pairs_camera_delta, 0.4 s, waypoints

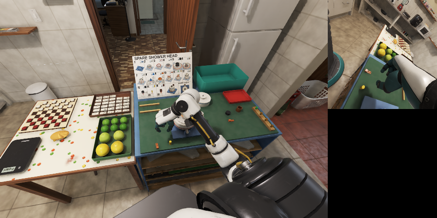R 0 106 676, -1 68 74, -100 4 -5, 15, tips 15 26 124, 15 68 126, 6 43 74, -10 41 66, -22 39 60. Base. Camera 701, 0 -68 -73

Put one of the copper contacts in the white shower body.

position x=-34 y=+71 z=+25 rotation rx=+0.0 ry=-5.7 rz=-6.8 grip=-1 thumb thumb_x=+0 thumb_y=+0 thumb_z=+0 index index_x=+0 index_y=-1 index_z=+0 middle middle_x=+0 middle_y=+0 middle_z=+0 ring ring_x=+0 ring_y=+0 ring_z=+0 little little_x=+0 little_y=+0 little_z=+0 | base forward=+0 left=+0 turn_left=+0.0
